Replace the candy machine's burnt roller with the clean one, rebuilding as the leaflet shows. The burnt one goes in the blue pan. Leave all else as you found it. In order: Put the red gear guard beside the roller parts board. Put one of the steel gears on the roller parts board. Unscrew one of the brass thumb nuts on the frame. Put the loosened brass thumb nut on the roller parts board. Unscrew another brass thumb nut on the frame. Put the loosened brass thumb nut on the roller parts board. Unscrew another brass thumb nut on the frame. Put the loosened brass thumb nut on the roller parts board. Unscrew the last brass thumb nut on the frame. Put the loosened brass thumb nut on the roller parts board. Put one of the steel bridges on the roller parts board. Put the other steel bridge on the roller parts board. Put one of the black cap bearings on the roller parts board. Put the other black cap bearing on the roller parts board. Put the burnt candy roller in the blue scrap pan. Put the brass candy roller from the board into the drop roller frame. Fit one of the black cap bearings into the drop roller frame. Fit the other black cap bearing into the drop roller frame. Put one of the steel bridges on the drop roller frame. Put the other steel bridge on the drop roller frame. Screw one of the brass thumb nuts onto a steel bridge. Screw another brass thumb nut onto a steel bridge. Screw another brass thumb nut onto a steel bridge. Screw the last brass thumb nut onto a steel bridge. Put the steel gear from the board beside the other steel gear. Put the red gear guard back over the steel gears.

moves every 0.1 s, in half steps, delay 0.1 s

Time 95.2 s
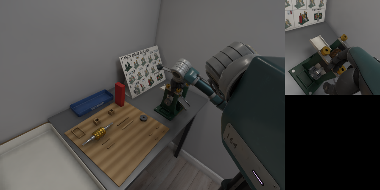C537 R559625432500600502534498594030t515523624i524569626m508568624r490540566l478539560e618599361

R574504477i500501500m499502501e546476439
R572506492m499508504
R552506522m499507503
R511504539i500507501m499502500
R464500530m500500499
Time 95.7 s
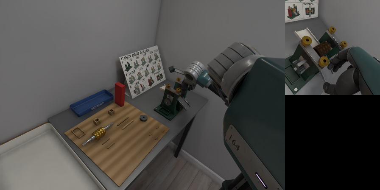C537 R573626433500600501535499594032t515523624i523570625m506571626r490540566l478539560e625595354

R451498520i501500500
R472498520i501498500m500499500
R494500518
Ri500497500
R502498501i500499500
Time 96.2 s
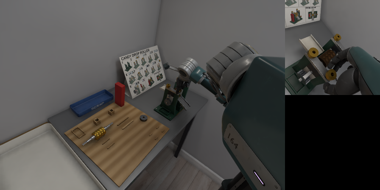C537 R567626438501600501535499594032t515523624i524570625m506570625r490540566l478539560e620597361

hold
Ri500501500
R498498496
R493498484
R487496476
R465498488
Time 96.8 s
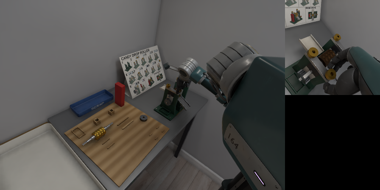C537 R567626437501600501535499594033t515523624i524571626m506571626r490540566l478539560e620597361

R448498502e471512541
R446500489i499497499m501493498e474512531
R467500466m500491498e492508502
R512498460m500496499e516498470
R548498470i500501500m499500500e535484453
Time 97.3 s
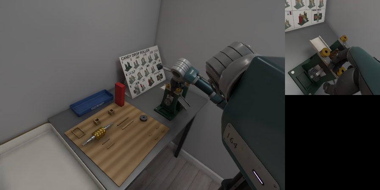C537 R558625433501600501535499594031t515523624i523569625m506568625r490540566l478539560e616599365

R569500478m499502500e545478443
R577504483m499506502e542476441
R559508507m500509504e528482468
R533506534i500507502m500503501
R486502536i500503501m500501500
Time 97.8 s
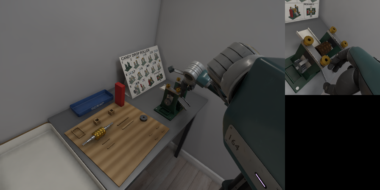C537 R572625431501600501535499594032t515523624i523569625m506571626r490540566l478539560e625595353

R449498523m500499499
R430496517i500499500
R432496518i501495499m500499500
R455498522i500495499
R489500522i500499500m500494499
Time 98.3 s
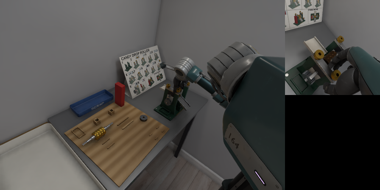C537 R560625439501600501535499594032t515523624i524570625m506571626r490540566l478539560e616599366

R529500506e521486489
R551500489
R540498484502500501500
R515500490m500501500
hold
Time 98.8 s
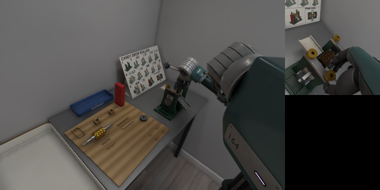C537 R568625438500600501535499594031t515523624i524570625m506569625r490540566l478539560e621596362

hold
hold
R496498484
R488496474
R466496487
